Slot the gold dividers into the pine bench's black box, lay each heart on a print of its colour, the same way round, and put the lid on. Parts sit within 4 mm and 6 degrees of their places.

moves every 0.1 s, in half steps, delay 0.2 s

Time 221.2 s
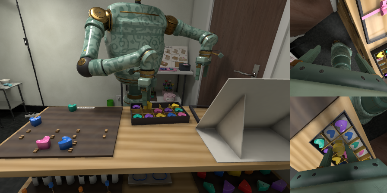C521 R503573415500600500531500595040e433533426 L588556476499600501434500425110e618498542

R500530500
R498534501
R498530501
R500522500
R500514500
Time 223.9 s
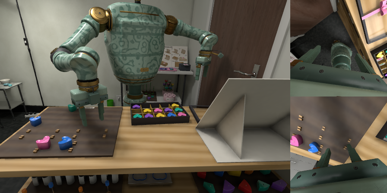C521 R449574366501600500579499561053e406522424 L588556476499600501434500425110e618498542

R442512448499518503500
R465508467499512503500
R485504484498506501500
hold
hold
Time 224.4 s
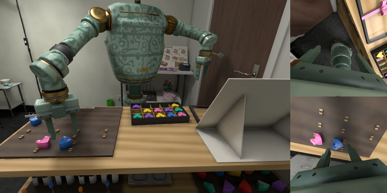C521 R434576353501600500588499548053e409519421 L588556476499600501434500425110e618498542

hold
R502510499
R502518499
R500522500
R500522500
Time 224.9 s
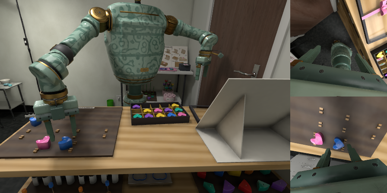C521 R435578353500600500588500548053e409519421 L588556476499600501434500425110e618498542

R500516500
R500510500500502500500
hold
hold
R500498500500500500485
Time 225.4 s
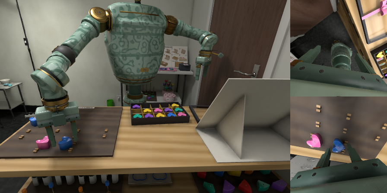C521 R434582353500600500588500547053e411520421 L588556476499600501434500425110e618498542

hold
hold
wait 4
R500484500
R501466502500498500500
R506448509498494501500
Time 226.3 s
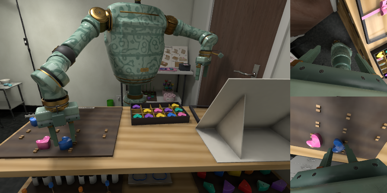C521 R435582353500600500588500547039e411520421 L588556476499600501434500425110e618498542

R516442519500488500500
R535458540500472500500
R556480559500454500500
R575494578502440499500
R586498590502432499500
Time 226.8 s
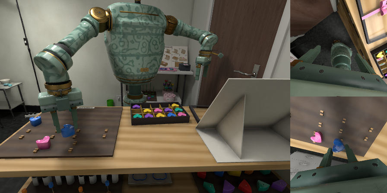C521 R439571357500600499582500557039e406519422 L588556476499600501434500425110e618498542

R594500598502426499500e507526517
R594500598502426499500e518528512
R593500596502426499500e526526507
R591502597500428500500e534524504
R591504597500428500500e544526502
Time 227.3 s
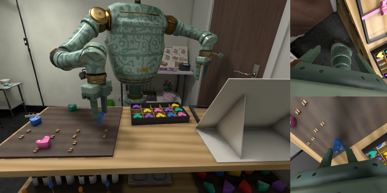C521 R461570380500600499534500594039e406524426 L588556476499600501434500425110e618498542

R593506596502426499500e555528502
R588510590502430499500e559528506
R577512579500440500500e558526509
R554512558500456500500e542520509
R532508537502472499500e526514507
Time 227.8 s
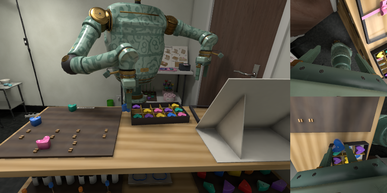C521 R487572407500600500463500593039e421533428 L588556476499600501434500425110e618498542

R516504519
hold
R500498500500500500500
hold
R498502501
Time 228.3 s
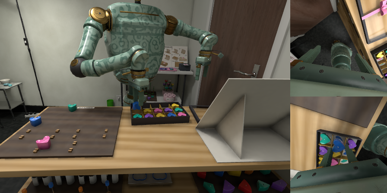C521 R493573414500600500447500585039e424534429 L588556476499600501434500425110e618498542

R498512501
R500522500
R501530502
R500532500
R498528501
R500520500
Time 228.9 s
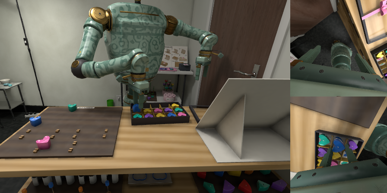C521 R493579414500600501447499585039e425537432 L588556476499600501434500425110e618498542

R501512502
R500506500500500500505
hold
R500500500
hold
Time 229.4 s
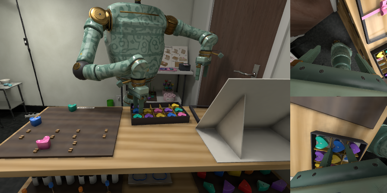C521 R493583414500600501447499585041e425539434 L588556476499600501434500425110e618498542

hold
hold
R497484499
R494468496e496490491
R481456486500502500500
R464454476500506500500
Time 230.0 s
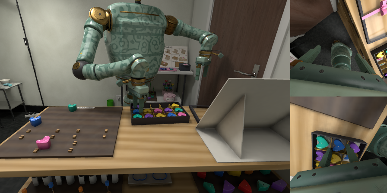C521 R493580413500600500447500585044e424537432 L588556476499600501434500425110e618498542

R441468455500508500500
R421488439500512500506e441480498
R408498432500514500500e437484508
R404500429500514500500e439482510
R404500427500514500500e445478507
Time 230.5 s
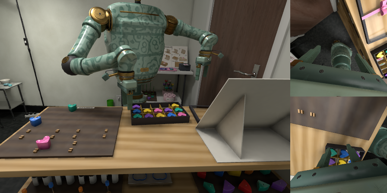C521 R476573400500600500455500589050e411531430 L588556476499600501434500425110e618498542

R404500427500514500500e453478506
R404498429498514501500e461478505
R404500429498514501500e468480502
R404500427498514501500e476480499
R404500427501514502500e485482495
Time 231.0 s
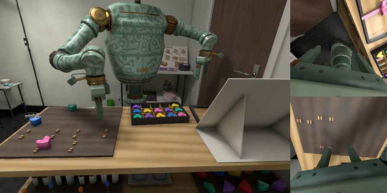C521 R450573381501600500467500594050e399525431 L588556476499600501434500425110e618498542

R404502427501514502500e494484490
R404506427498514501500e501486487
R409510431498512501500
R421514439498512501500
R443512456498510501500
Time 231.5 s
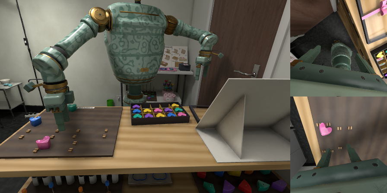C521 R427574363501600501478499598050e398522429 L588556476499600501434500425110e618498542

R465508473
R484504487
hold
hold
hold
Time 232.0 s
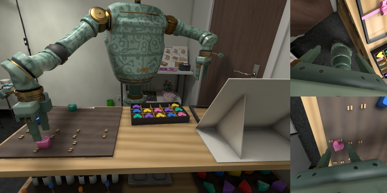C521 R416576355501600501483500599050e401519425 L588556476499600501434500425110e618498542

R501508502500502500500
R501516502
R503522501500502500500
R500520500
R500514500
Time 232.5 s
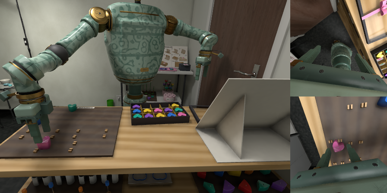C521 R416580355500600501484500599050e402520425 L588556476499600501434500425110e618498542

R500510500
hold
hold
hold
R501498502500500500485
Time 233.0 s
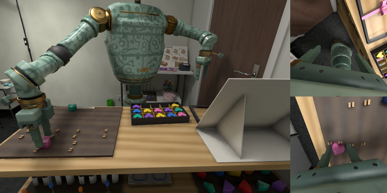C521 R416582355500600500485500599050e403521425 L588556476499600501434500425110e618498542

hold
hold
R498500501
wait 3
R500484500
R501466502
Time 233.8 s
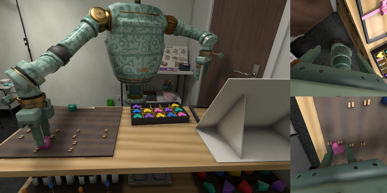C521 R416582355500600500485500599038e403521425 L588556476499600501434500425110e618498542

R507448506498496501500
R518440512500490500500
R542458528500476500500
R566480545500462500500
R587494560502450499500
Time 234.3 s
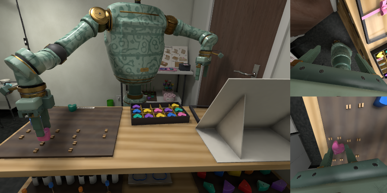C521 R418572356500600500481500598038e399519426 L588556476499600501434500425110e618498542

R598498566502444499500
R604502570500440500500e516526508
R607502573502438499500e526530507
R606500571502438499500
R606500569500440500500
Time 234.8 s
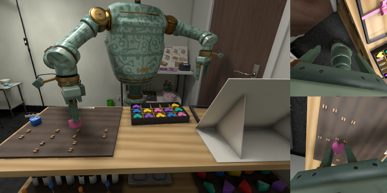C521 R441570371500600500440500580038e398523429 L588556476499600501434500425110e618498542

R606500571500440500500
R606500571502440499500e556526495
R603500568502440499500e563528496
R604500570502440499500e569524496
R604498570500440500500e574520496
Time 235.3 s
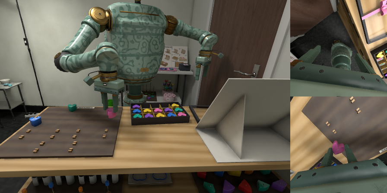C521 R472570392500600500405500531038e413530428 L588556476499600501434500425110e618498542

R606498569499440498500e579518498
R604500570499442498500e582514501
R604500570500442500500e583502492
R604502570500442500500e587498497
R603504568502442499500e592506515
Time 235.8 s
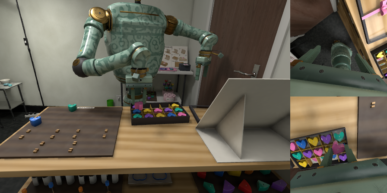C521 R499570410499600500403499476038e435534427 L588556476499600501434500425110e618498542

R595508565501446497500
R587514560499450498500
R563512544499464498500
R538508525502478499500
R515504511502490499500
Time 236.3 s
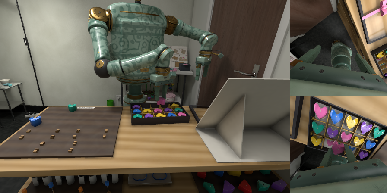C521 R523572426499600500424499435038e454535432 L588556476499600501434500425110e618498542

R504500505
hold
hold
R498510501
R496522501
